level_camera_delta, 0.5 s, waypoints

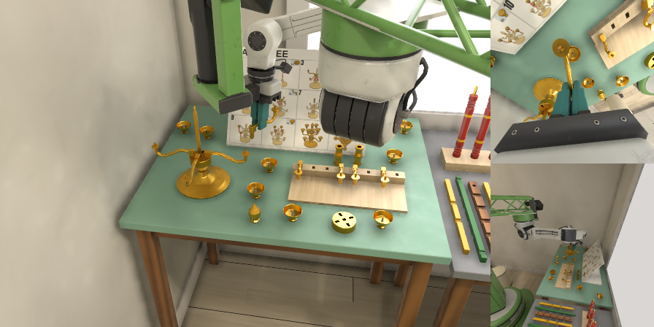R 13 595 998, -6 99 -9, 79 -1 -61, 9. Base. Camera 765, -2 59 81, 100 4 0

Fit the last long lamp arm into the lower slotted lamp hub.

R362520531504452498491 B500500500
